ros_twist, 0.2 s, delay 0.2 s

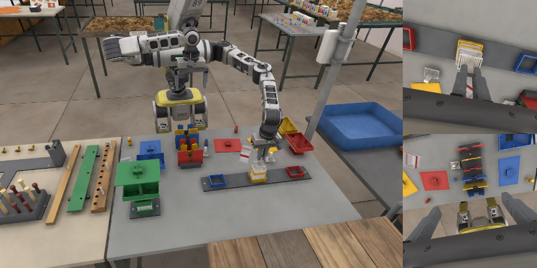R 342 -5 1174, 0 0 -100, 0 -100 0, 110. L 599 255 941, -1 -1 -100, -8 -100 1, 11. Base. Camera 1273 -194 1651, -76 20 -61, 23 97 3

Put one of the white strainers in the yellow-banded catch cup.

right_twist: {linear: {x: 0.000, y: 0.000, z: 0.000}, angular: {x: 0.00, y: 0.00, z: 0.00}}
right_gripper: {position: 0.110}
left_twist: {linear: {x: 0.000, y: 0.009, z: -0.022}, angular: {x: 0.01, y: -0.02, z: 0.02}}
left_gripper: {position: 0.008}
cmd_vel: {linear: {x: 0.000, y: 0.000}, angular: {z: 0.00}}
